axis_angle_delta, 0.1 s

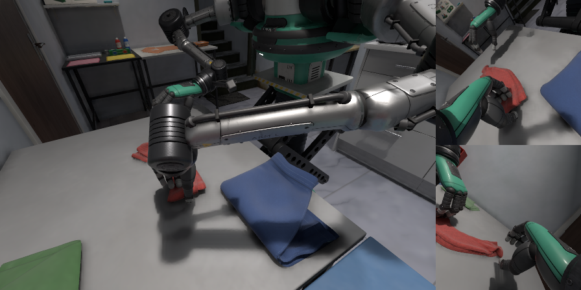R 450 -15 223, 57 8 -82, 81 11 58, 40, tips 15 19 124, 21 74 125, 4 74 125, -13 75 122, -27 77 110. L 483 212 170, 1 1 -100, 10 99 1, 34, tips 15 -23 125, 21 -71 125, 4 -71 125, -13 -72 122, -27 -74 109. Base. Camera 540 515 487, -34 -75 -57, -89 45 -5

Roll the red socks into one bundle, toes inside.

right position: 0.0 0.0 0.0; gripper: 4.0; thumb: 0.0 0.0 0.0; index: 0.0 0.0 0.0; middle: 0.0 0.1 0.0; ring: 0.0 0.0 0.0; little: 0.0 0.0 0.0
left position: 0.0 0.0 0.5; rotation: -0.98 0.19 -0.04 0.2; gripper: 3.3; thumb: 0.0 0.0 0.0; index: 0.0 0.0 0.0; middle: 0.0 0.0 0.0; ring: 0.0 0.1 0.0; little: 0.0 0.1 0.0
